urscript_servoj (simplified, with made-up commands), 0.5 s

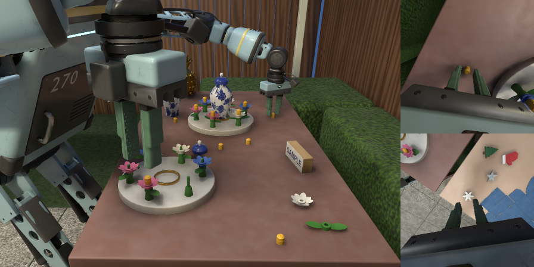R joints 129 64 -85 101 -82 104 -31, 483 -380 282, 0 0 -100, 94 -35 0, 27. L joints 108 56 -103 58 97 -70 -46, 564 529 24, 0 0 -100, -75 -66 0, 28. Torso joints 402. Base. Camera 657 -695 461, -28 87 -40, 95 30 -1
right: servoj([2.2474, 1.1257, -1.4831, 1.7693, -1.4304, 1.8191, -0.5475])
right: rq_move(192)
left: servoj([1.8836, 0.9709, -1.7910, 1.0153, 1.6844, -1.2250, -0.8098])
left: rq_move(190)
set_torso([0.402])
set_base([0.000, 0.000, 0.0000])

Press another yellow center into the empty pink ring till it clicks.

left: servoj([1.8717, 0.9646, -1.7881, 1.0052, 1.6853, -1.2160, -0.8147])
left: rq_move(241)
